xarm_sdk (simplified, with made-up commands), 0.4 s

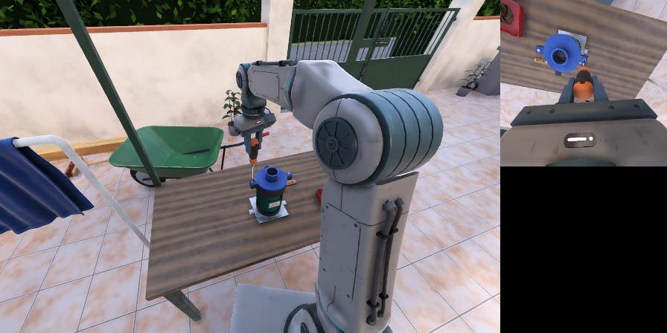R 506 208 382, 0 -2 -100, -66 75 -2, 31. Base. Head 7 42. Camera 6 160 751, 73 9 -67, 12 -99 0
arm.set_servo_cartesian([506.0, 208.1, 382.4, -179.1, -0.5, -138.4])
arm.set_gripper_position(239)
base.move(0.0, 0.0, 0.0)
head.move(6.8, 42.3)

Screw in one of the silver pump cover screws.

arm.set_servo_cartesian([506.6, 206.0, 379.3, -179.8, -0.3, -196.1])
arm.set_gripper_position(0)
head.move(6.7, 42.3)
